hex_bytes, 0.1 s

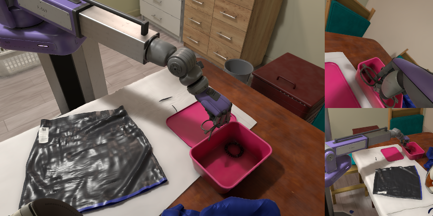R 177 576 532, 10 99 -8, 85 -12 -51, 0, tips 15 40 121, 23 57 122, 6 53 123, -8 29 64, -17 31 56. Camera 695, 0 69 72, 100 0 0

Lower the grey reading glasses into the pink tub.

7568E782C7F57EB908FFF800800800800800800800800800800800800800800800
